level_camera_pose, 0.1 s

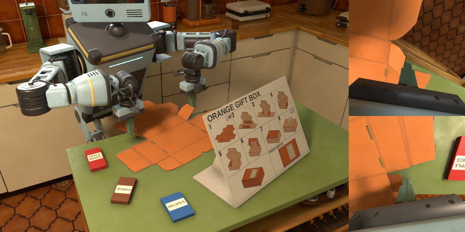R -188 707 1076, -1 100 -1, -78 -1 -63, 0. L 64 711 1283, 0 100 1, 77 -1 64, 0. Base. Camera 762, -1 51 86, 100 2 0
R453677519499600499422499437000 L516678571500600501577499564000 B500500500

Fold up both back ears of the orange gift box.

R454677519500600500423500437000 L516678570499600500577500564000
